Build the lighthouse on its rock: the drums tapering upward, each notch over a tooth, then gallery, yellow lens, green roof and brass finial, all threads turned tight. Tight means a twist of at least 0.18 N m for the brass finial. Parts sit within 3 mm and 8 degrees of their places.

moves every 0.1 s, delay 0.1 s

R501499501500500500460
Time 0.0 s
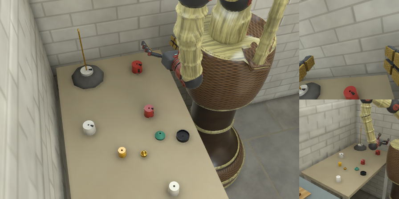C549 R512710515455507589588522543132e534603439

R498503503498500498460
R494509506495499495460
R489517510491499492500
R485523513488499489460
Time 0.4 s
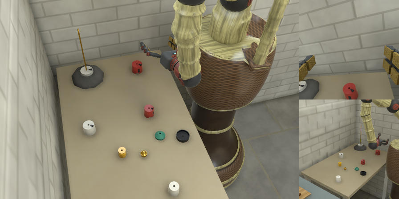C549 R510713517455513588588520543126e533602441

R483526514486498487460
R482528514485497487463
R483528514485497487500
R483528513485497487500
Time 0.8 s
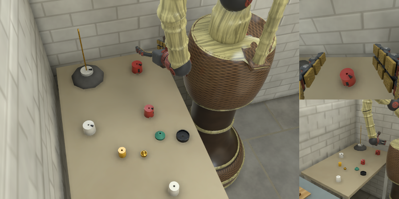C549 R502725523457538582590512542091e523597454

R483528513485496487500
R483529513485496487500
R485528512485496488500
R486527511486496489500
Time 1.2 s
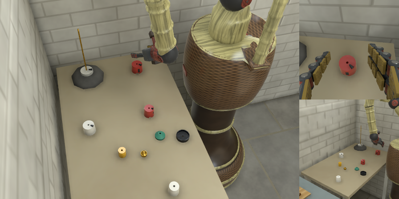C549 R494738528463562569589504545077e512592472

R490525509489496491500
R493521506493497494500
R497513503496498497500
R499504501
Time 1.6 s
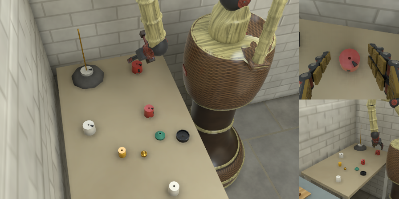C549 R490749531468575558587500549077e504593487

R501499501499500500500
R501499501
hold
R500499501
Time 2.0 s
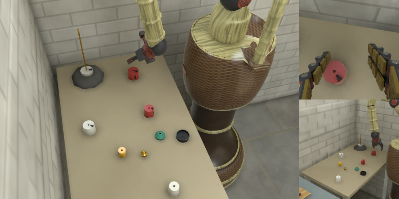C549 R490750531468576557587500549077e503594488

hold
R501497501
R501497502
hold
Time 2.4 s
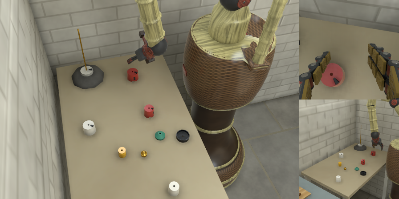C549 R490749531468576557587500549077e503594489

hold
hold
R498496491500497500500
R494493481500494500500
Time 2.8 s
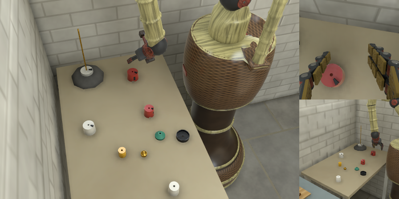C549 R490749531468576557587500549077e503593489

R493492475500492500500
R493495475500492500500
R494500481500494500500
R496505489499496500500
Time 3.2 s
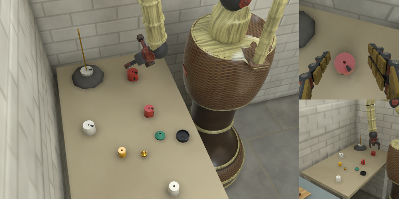C549 R486747520462575554581500559077e508591482

hold
R501501501
R501499501
hold
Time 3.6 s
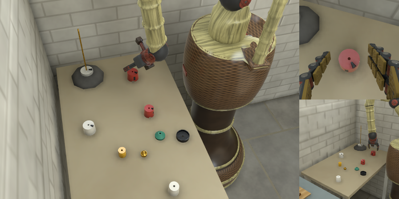C549 R486749518461576552580500560077e508592480

R500500501
R499510504
R498520506
R497526506
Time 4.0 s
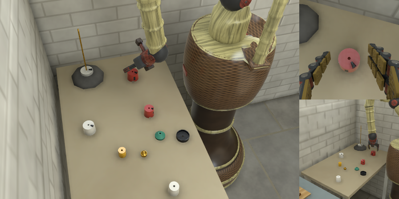C549 R485752519461576552580500560077e506594480

R499527504
R500521502
R501512501
R501504501
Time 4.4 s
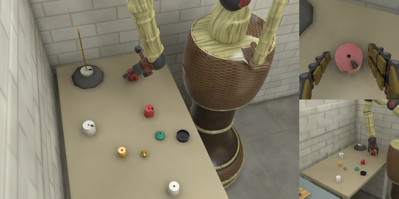C549 R484763520461576552580500560077e500606479

hold
hold
R500499501500500500460
R501499501500500500460
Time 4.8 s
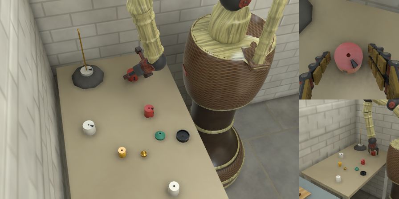C549 R484763520461576552580500561077e499608479

R501499501500500500460
hold
R501499501500500501460
R501499501500500501460
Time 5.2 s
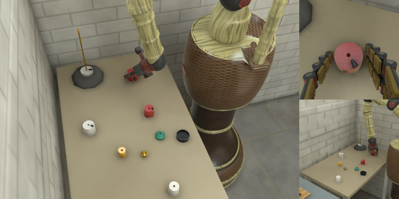C549 R484763520460576552580500560063e499608478

R501498501500500500460
R501498501500500499490
R500498501500500500490
R500499501500500500490
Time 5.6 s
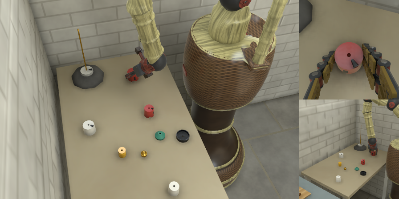C549 R484763520461576552580500561053e499608478

R501499501
hold
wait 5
R502498501
hold
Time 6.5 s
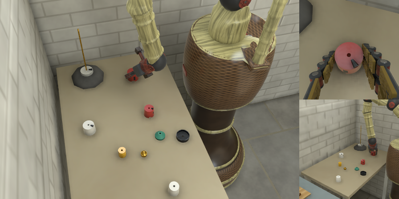C549 R484763520460575552580500561053e499608478

hold
hold
R500486501
R498471501500498501500
R494456499499495500500
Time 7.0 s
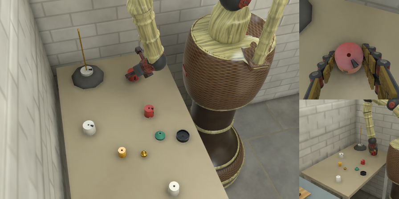C549 R484762520461575552580499561053e500606479

R491449497499492500500
R484448495500487500500
R478453493500483500500
R475458492500481499500
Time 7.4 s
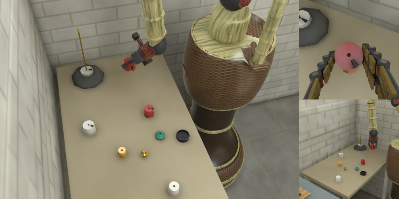C549 R480742519454576546571500570053e511585487

R474462492499481499500
R475463492499481500500
R475462492499480500500
R475462493500480500500
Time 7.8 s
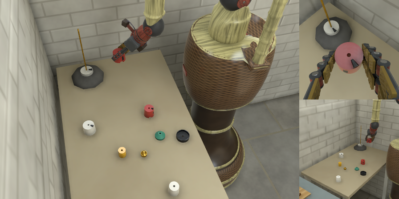C549 R469725515444577531548500588053e524569499

R474463494500481500500
R474464494499481500500
R475466495499482501500
R483477497500487501500
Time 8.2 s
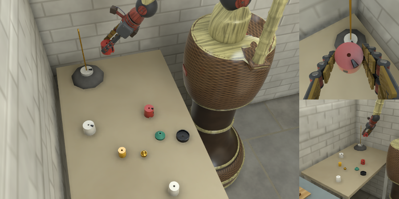C549 R457710511438577513521500598053e536559509

R491487499500493500500
R495492499500496500500
R496493500499497501500
R497493500499497501500
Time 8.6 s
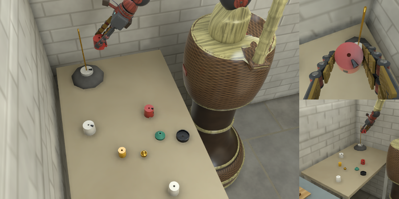C549 R452703510437577505507500600053e541556513

R497492500500496500500
R496492500500496500500
R495491500500496500500
R495491500500496500500
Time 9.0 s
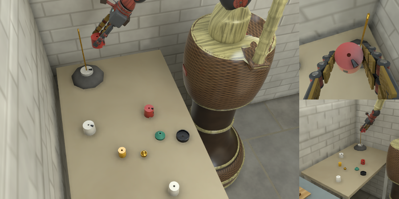C549 R450701510436577501502500600053e542555515

R496491501499496501500
R497493501499496501500
R496493501498495501500
R496493501498494500500
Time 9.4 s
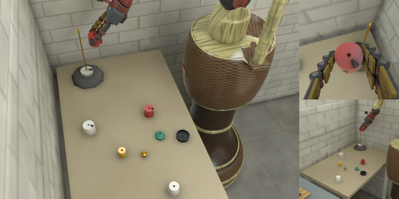C549 R447698509436577499497499600053e550558516

R495493501499493500500
R493493501499493500500
R492492500499492501500
R493492499499493501500
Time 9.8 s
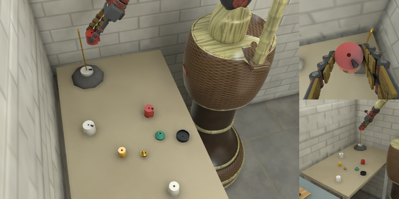C549 R445696510437577494490500600053e567574519

R494492500500495501500
R487489501500491500500
R478483502500485501500
R473480505499482501500e479512506
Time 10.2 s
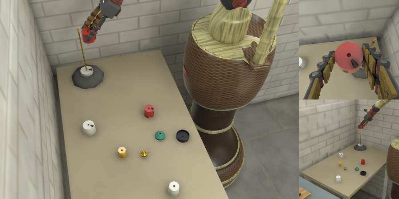C549 R441693509438577487479500598053e572584520

R472483507499481502500
R471487510499481502500
R474494512499483501500
R479495512499487502500
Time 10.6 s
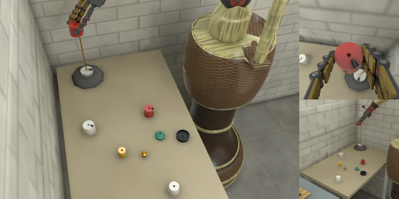C549 R428687512443576469453500588053e562590523

R485499510499491502500
R493500507500494501500
hold
R501498500
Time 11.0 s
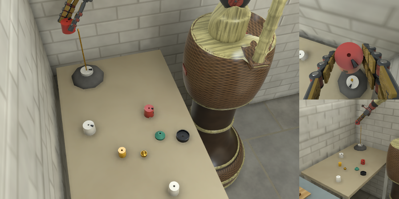C549 R421686516448575460439500579053e552594527

hold
hold
hold
hold
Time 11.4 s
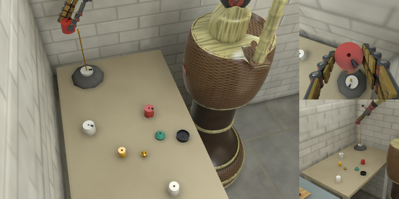C549 R421686516448576460439500579053e552594527

R501497500
hold
hold
R502498500
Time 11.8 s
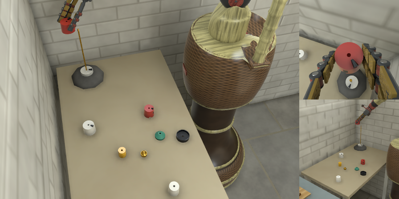C549 R420686516448576460439500579053e552594527

R504498502
R507499505
R511500508
R513501510
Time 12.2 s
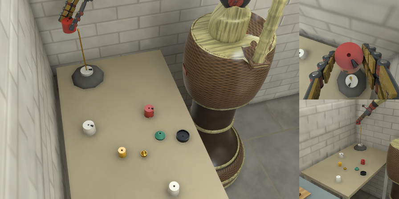C549 R422686517448575460439500579053e553593527

R513499511
R512498510
R510500508
R507502506
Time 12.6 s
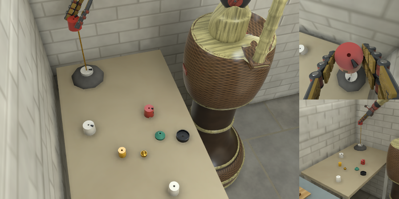C549 R427687521448575460439500579053e556593527

R505502503
R503502501
R502501500
R502502500
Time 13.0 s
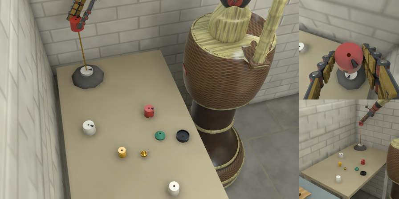C549 R428689523448576460439500579053e557593528

R501502500
R501503500
R501504500
R502505500
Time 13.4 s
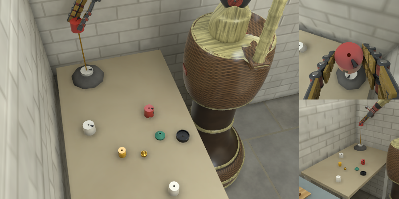C549 R428691523448576460439500579053e556594528

hold
hold
hold
hold
R501510500e492503502
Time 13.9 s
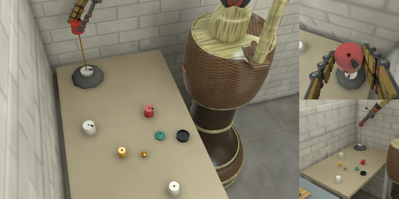C549 R428692523448576460439500579053e556595528

R501522500
R501533500
R501538500
R502540500
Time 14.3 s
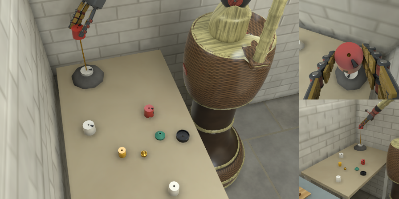C549 R428701523448576460439500579053e553598529

R502541500
R502541501
R502541501
R501541500
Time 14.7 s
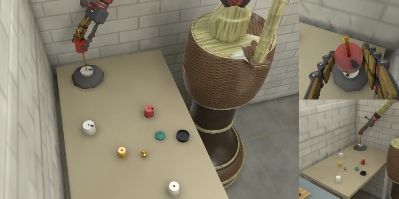C549 R428720523449576460439500579053e545605531

R502541500
R502540500
R502537501
R502530500
